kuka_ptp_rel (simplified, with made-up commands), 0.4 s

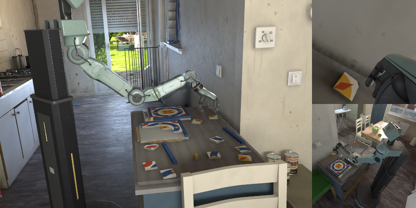R joints 40 43 70 -7 -78 11, 651 -492 68, -2 1 -100, 61 -79 -2, 37, tips 20 18 138, 20 95 139, 8 52 89, -14 48 79. Torso joints 621. Base. Camera -811 -1398 617, 70 65 -27, 67 -74 -5

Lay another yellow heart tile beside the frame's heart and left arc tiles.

PTP_REL {A1 -2.27, A2 5.35, A3 -12.86, A4 -2.58, A5 7.10, A6 4.85}
GRIP(36.6)
